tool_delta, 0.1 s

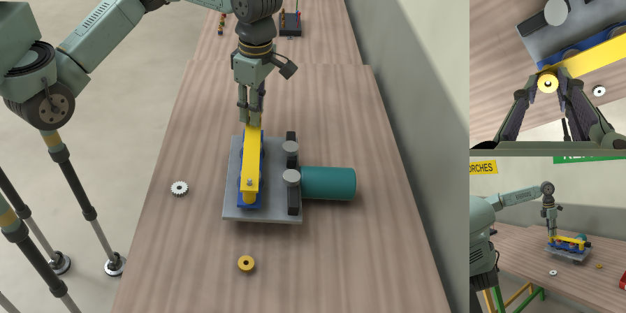R 35 519 655, 1 100 0, -50 0 -87, 30. Base. Camera 670, -1 71 71, 100 1 0

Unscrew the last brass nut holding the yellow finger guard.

R499501500499499445498 B500500500
